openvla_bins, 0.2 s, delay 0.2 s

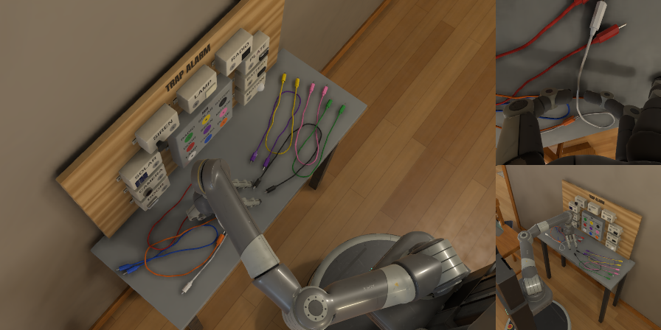R -98 135 1533, -3 38 92, 91 -37 18, 18, tips 0 -22 157, 30 125 157, 0 20 160, -30 125 157. Base. Camera 1490, 3 -38 -92

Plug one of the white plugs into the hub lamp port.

128 129 130 128 128 128 31 128 128 128 128 128 128 128 128 128 128 128 128 128 128 128
